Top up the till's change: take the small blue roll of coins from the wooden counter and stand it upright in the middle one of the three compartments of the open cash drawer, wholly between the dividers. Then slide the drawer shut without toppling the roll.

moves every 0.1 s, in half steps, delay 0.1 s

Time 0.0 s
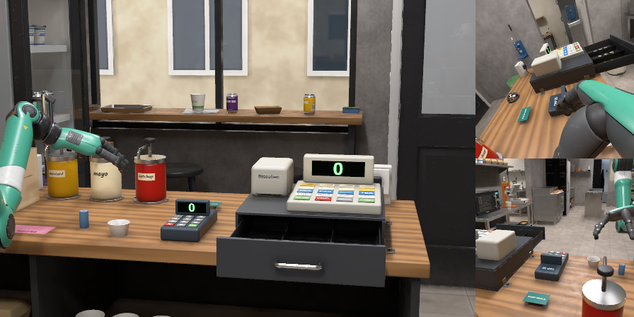C510 R401585740526563573592508461119t521486652i530630654m506630655

hold
R499502498t500501500i500499500m500499500
R498504497497496499500
R496508493493492500500t500502500
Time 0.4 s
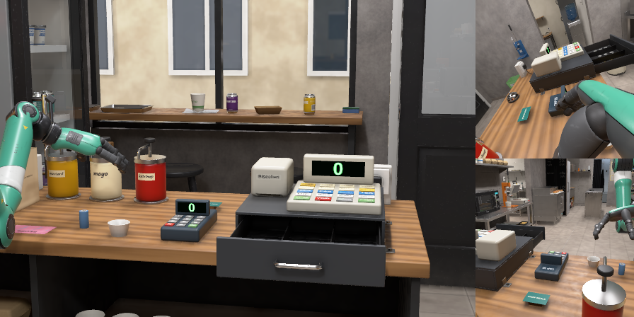C510 R401585740526563573592508461119t521487652i530629654m506630655

R491512489491490501500t500503501i500498501
R489516486488488500500t500504501i500496501m500495500
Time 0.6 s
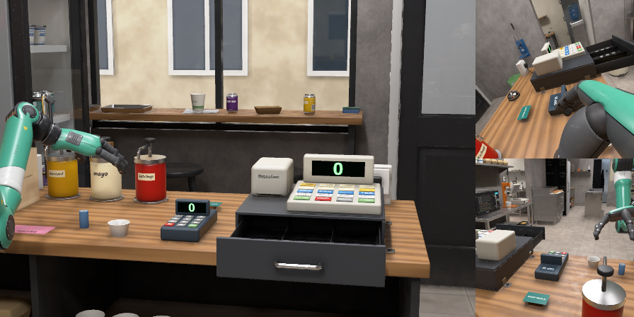C510 R401586740524565572593506463119t521488652i530628654m506630654

R487518487488486500500i500495501
R489520486488486500500t500505500i500495500m500495500
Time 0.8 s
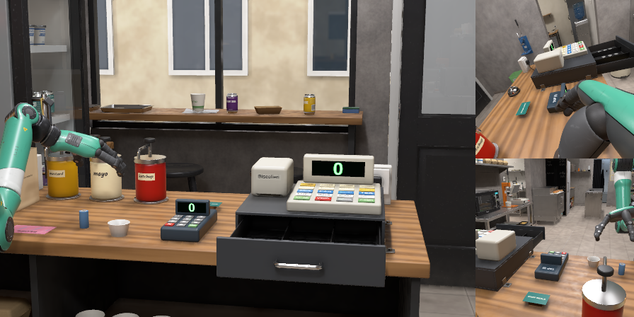C510 R399588738521568570594505467117t521490653i530627654m506628654

R488520484487486501500t500502500i500501500m500499500
R486518485486486500500t500510502i500495501m500497500
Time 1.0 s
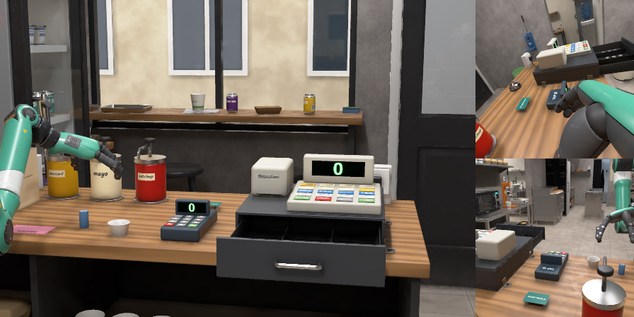C510 R398590737518570569596504471112t522492653i530624655m506625654

R487518487486486500500t500503500i500497500
R487520487487486501500t500504500m500495500
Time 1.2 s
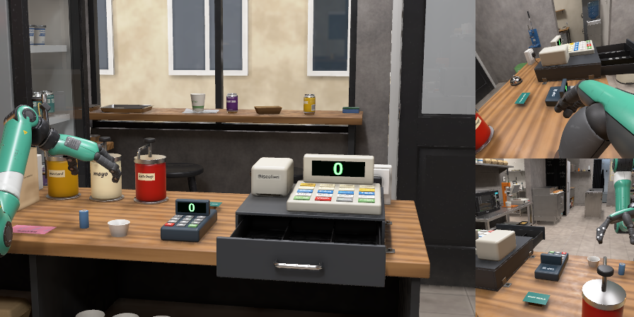C510 R396593735513575565597502477108t522495653i530623655m506624654

R487520487488486500500i500499499m500495500
R486518485487484499500t500503499i500497499m500495500
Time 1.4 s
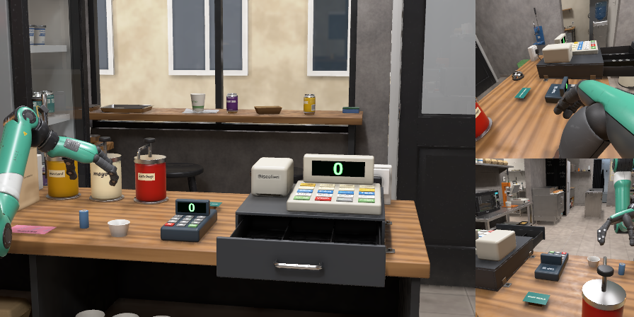C510 R395594733511577563598502481101t522499654i530619655m506622654

R486520485486484500500t500504500i500496500m500495500
R486520485487486501500t500505500i500495500m500495500
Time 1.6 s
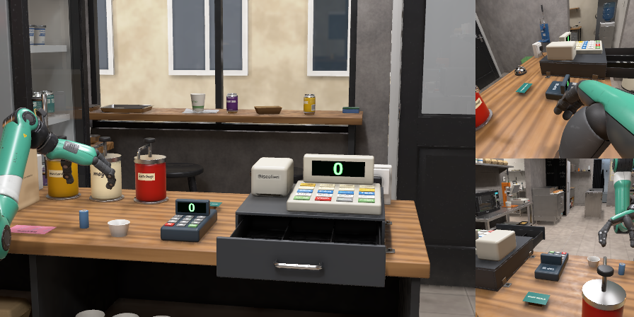C510 R393597731507581559599500489098t522500653i530618655m506618654

R487518487488486500500t500505500i500494500m500495500
R487518487487486499500t500505500m500495500
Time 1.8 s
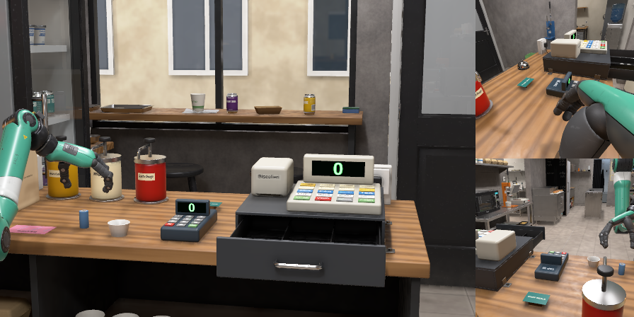C510 R391600730503584554600500494092t522502653i530615655m506615654

R487520487486486500500t500504500i500495500m500495500
R487520487487486501500t500505500i500494500m500495500
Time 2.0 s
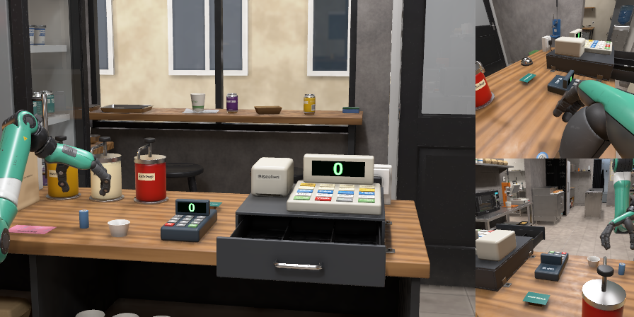C510 R390601728501586552600500498087t522505653i530612655m506613654

R490516488488486500500m500495500
R492512491491490501500i500498500m500499500
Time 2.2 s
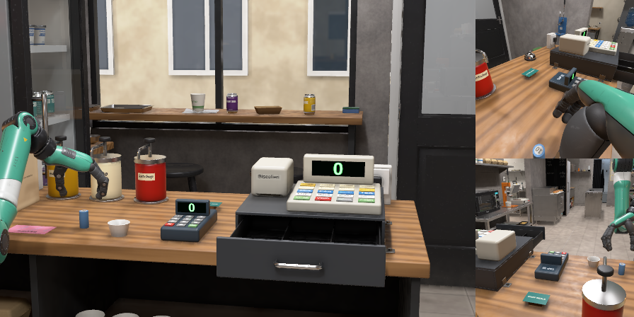C510 R388604726498589546600500505080t522508653i530608655m506609654

R494508494496494500500t500511500i500493500m500496500
R496504498497496499500t500502500i500498500m500499500
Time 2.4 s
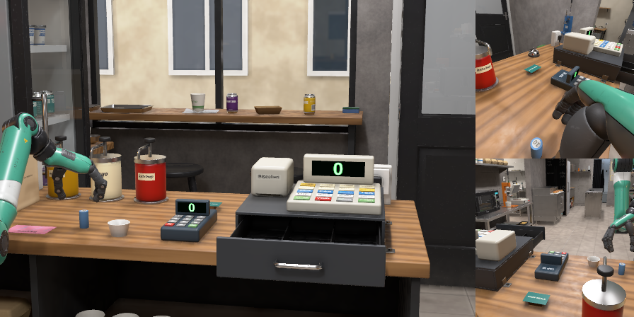C510 R387606725496590543600500509076t522510653i530606654m506607654

Rt500508500i500494500m500496500
R500500500t499495500i500503500m500499500
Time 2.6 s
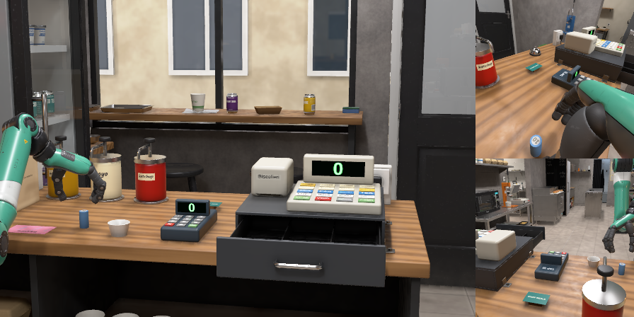C510 R386606725496591542599500511067t522516653i530602654m506605654

hold
Rt500497500i500501500m500499500
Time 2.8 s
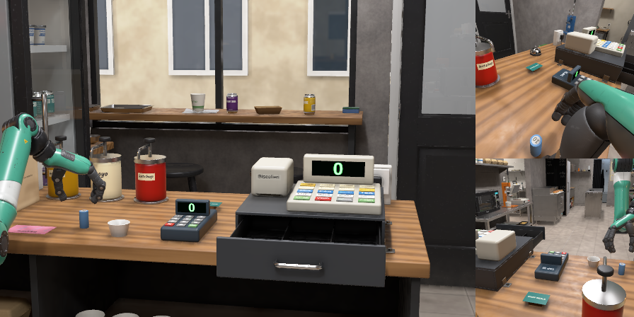C510 R386607725496591541599500511066t522516653i530601655m506604654

R500502500t500499500i500501500m499500500
R501504502i500499500m500499500
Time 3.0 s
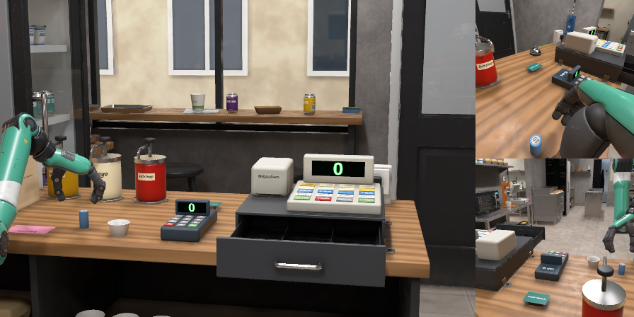C510 R386607725496591541599500511071t521512653i530604655m506604654

R502508506t500502500i500499500
R502514511t500506500i500496500m500498500
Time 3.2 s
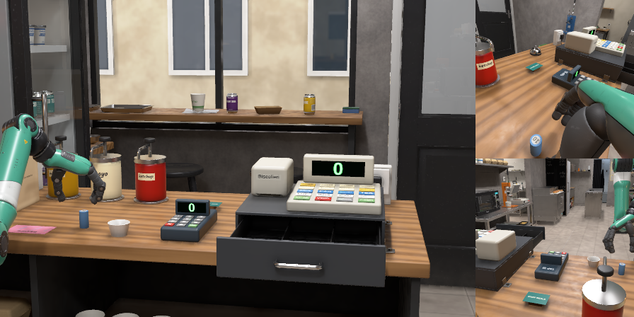C510 R386607725496591541599500511071t521512653i530604655m506603655

R502518515t500501500i500499500m500499500
R504518517t500504500i500497500m500498500
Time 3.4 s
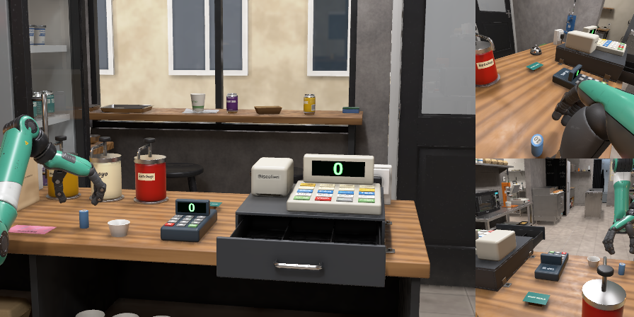C510 R387609726496591541599500511068t521514653i530602655m506603655

R502520515t500502500i500497500m500497500
R502520515t500504500i500495500m500495500
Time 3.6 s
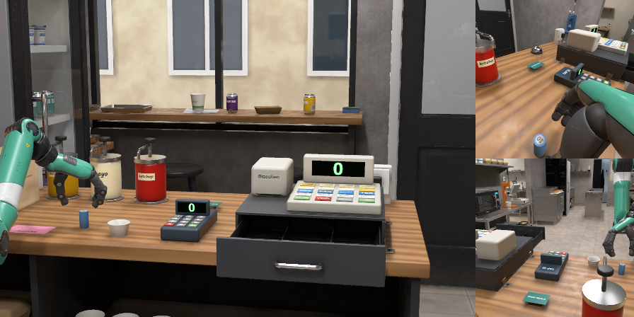C510 R387611728495591541599500511066t521515653i530601655m506602655

R502522515t500504500i500495500m500495500
R502524515t500504500i500495500m500495500
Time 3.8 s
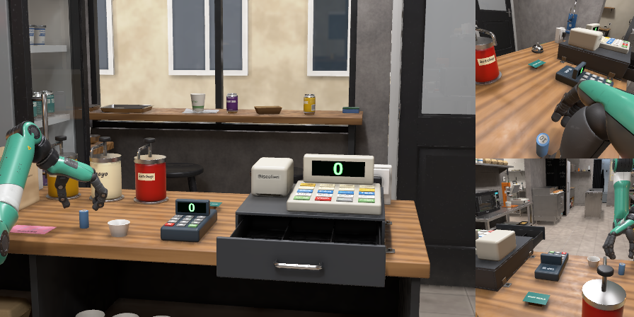C510 R387613730495591541599500511061t521518653i530598655m506600655

R500524514t500504500i500495500m500495500
R500524514500502500500t500504500i500495500m500495500
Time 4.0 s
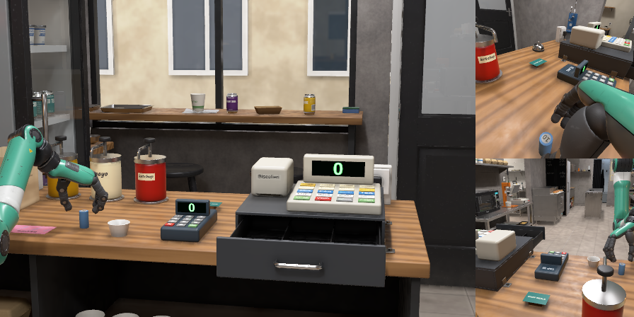C510 R387616731495591541599500511055t522520653i530595655m506596655

R501524513t500504500i500496500m500495500
R499524510t500504500i500497500m500496500
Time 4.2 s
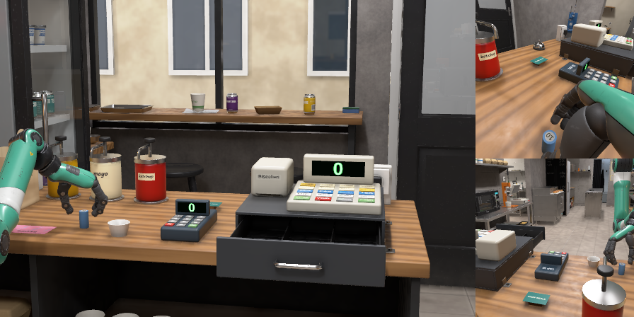C510 R387619733496591541599500510050t522522653i530592655m506593655

R498518508t500501500i500499500m500499500
R499512506t500505499i500496499m500498499
